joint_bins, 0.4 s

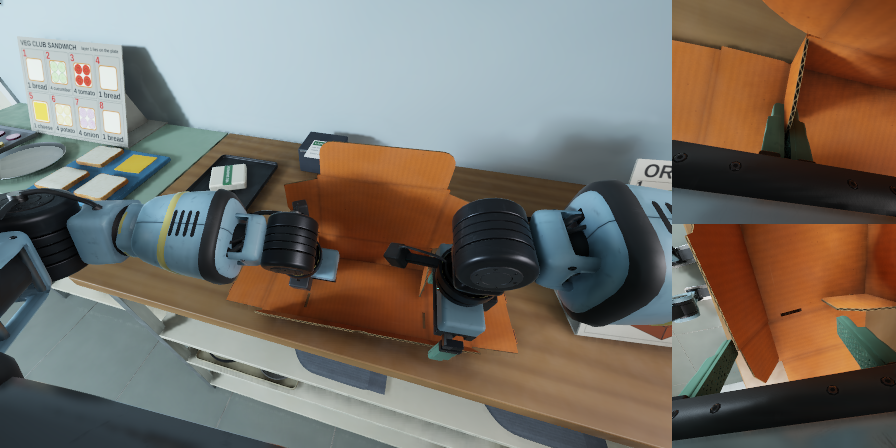R joints 114 32 -97 121 78 -84 0, 415 -95 73, 16 0 -99, 99 2 16, 110. L joints 98 36 -92 117 48 -84 85, 489 129 18, 43 2 -90, 2 -100 -1, 3. Torso joints 437. Base. Camera 174 17 490, 69 14 -71, 20 -98 0

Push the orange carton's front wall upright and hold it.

128 125 130 111 130 129 114 255 128 128 128 128 128 128 128 0 128 128 128 128
